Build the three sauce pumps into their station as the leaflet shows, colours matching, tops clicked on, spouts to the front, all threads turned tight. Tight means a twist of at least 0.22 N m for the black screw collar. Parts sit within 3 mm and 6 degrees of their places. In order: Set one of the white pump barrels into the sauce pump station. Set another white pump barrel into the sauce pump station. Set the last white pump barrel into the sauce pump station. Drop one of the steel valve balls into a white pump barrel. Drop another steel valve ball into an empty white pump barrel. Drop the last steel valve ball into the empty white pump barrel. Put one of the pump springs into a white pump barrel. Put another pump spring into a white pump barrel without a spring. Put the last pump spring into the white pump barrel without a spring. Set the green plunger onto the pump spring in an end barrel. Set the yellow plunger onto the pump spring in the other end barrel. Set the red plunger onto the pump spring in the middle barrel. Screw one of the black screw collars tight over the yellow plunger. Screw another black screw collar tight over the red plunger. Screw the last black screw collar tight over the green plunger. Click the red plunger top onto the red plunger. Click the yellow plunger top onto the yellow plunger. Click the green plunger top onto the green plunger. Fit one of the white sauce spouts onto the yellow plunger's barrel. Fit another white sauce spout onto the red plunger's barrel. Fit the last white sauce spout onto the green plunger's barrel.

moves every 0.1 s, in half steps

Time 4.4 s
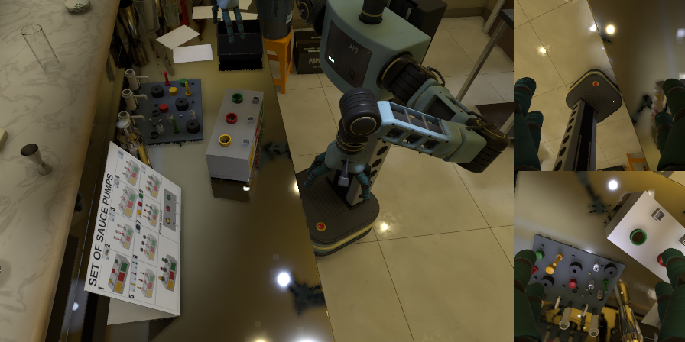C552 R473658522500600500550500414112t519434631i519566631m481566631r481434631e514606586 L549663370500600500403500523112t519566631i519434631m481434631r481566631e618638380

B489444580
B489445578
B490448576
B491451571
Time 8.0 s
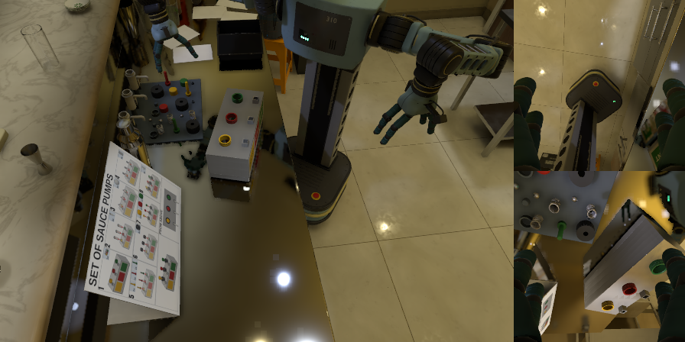C552 R429683509524595479586490550112t519434631i519566631m481566631r481434631e443653589 L594663410500600500404500473112t519566631i519434631m481434631r481566631e650638452

R522504420503412535500e473484407 Le500500500
R515492429507418538500e483468414
R508480441509426539500e489458420
R501472454512436540500e496450432
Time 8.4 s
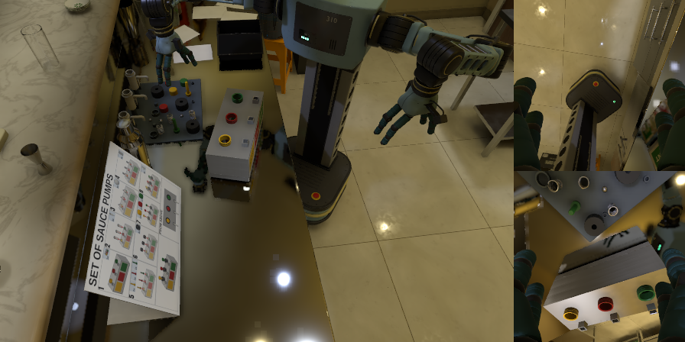C552 R432683496510599492551502586112t519434631i519566631m481566631r481434631e439648573 L594663410500600500404500473112t519566631i519434631m481434631r481566631e651638452

R495468465513446538500e502448445
R492468475514456533500e505448455
R491470484511466528500e507456469
R490474491509474522500e507466474
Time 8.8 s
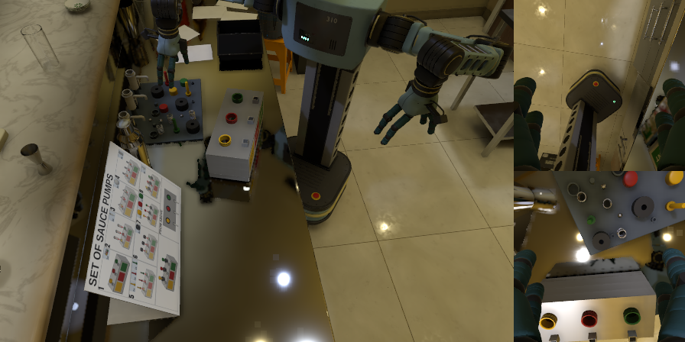C552 R430677491490600501523502597112t519434631i519566631m481566631r481434631e439640565 L594663410500600500404500473112t519566631i519434631m481434631r481566631e651638452

R491480495507484517500e505480485
Re503488490
hold
hold
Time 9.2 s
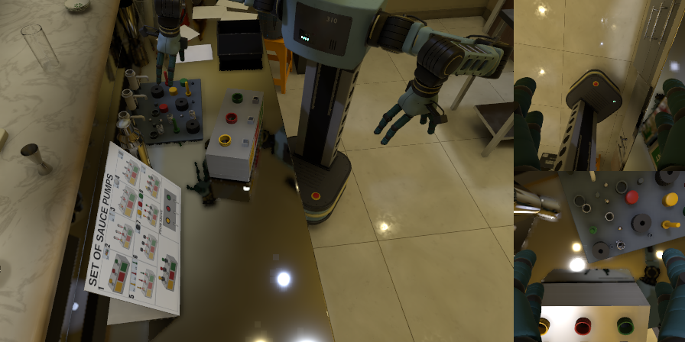C552 R429675490483598503516500599112t519434631i519566631m481566631r481434631e440637564 L594663410500600500404500473112t519566631i519434631m481434631r481566631e651638452

hold
hold
hold
R502498504
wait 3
R478492500502494504500t500508500i500492500m500492500r500508500
R453488495501490508500t500512500i500488500m500488500r500512500
